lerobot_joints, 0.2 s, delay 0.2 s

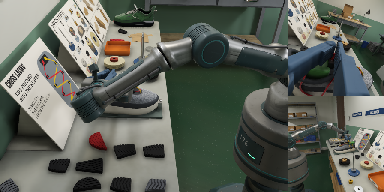R joints 2 65 54 -70 110 -55, 641 -245 1005, -49 -86 -12, -87 49 -1, 3. Torso joints 118. Base. Camera 849 650 1502, -29 -79 -54, -94 34 2
{"j1.pos": 2.4, "j2.pos": 64.5, "j3.pos": 54.3, "j4.pos": -69.9, "j5.pos": 109.8, "j6.pos": -55.4, "grip.pos": 4, "t1.pos": 118.4, "forward.pos": 0.0, "left.pos": 0.0, "turn_left.pos": 0.0}

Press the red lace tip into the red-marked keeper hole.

{"j1.pos": 2.4, "j2.pos": 64.6, "j3.pos": 54.4, "j4.pos": -69.8, "j5.pos": 109.7, "j6.pos": -55.3, "grip.pos": 0, "t1.pos": 118.3, "forward.pos": 0.0, "left.pos": 0.0, "turn_left.pos": 0.0}
